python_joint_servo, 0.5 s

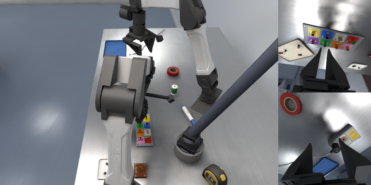R joints 0 24 76 79 90 3, 398 -294 116, 0 0 -100, 5 100 0, 75. L joints 64 14 106 64 105 103, 204 11 42, 20 16 -97, -63 77 0, 18. Camera -146 482 687, 45 -60 -66, -80 -60 0
right.servo_j([0.007, 0.425, 1.328, 1.385, 1.567, 0.058])
right.gripper.move(0.075)
left.servo_j([1.113, 0.246, 1.844, 1.109, 1.828, 1.805])
left.gripper.move(0.018)

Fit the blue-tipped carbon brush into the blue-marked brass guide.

left.servo_j([1.111, 0.257, 1.866, 1.077, 1.828, 1.807])
